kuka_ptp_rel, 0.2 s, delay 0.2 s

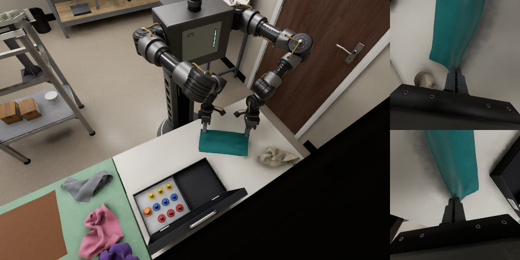R joints 97 -5 -127 123 -74 -20 162, 410 -114 899, 30 -20 -93, 76 -54 36, 2. L joints 96 14 -125 103 -43 -18 50, 545 78 899, 30 -20 -93, -77 53 -36, 2. Torso joints 790. Base. Camera 896 -499 1835, -46 30 -84, 49 87 5

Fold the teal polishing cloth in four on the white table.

R: PTP_REL {A1 -2.02, A2 -2.18, A3 -0.80, A4 -0.89, A5 -0.71, A6 -0.79, A7 2.06}
R: GRIP(0.0)
L: PTP_REL {A1 -1.74, A2 1.28, A3 -0.12, A4 1.43, A5 0.58, A6 -2.66, A7 -1.02}
L: GRIP(0.0)
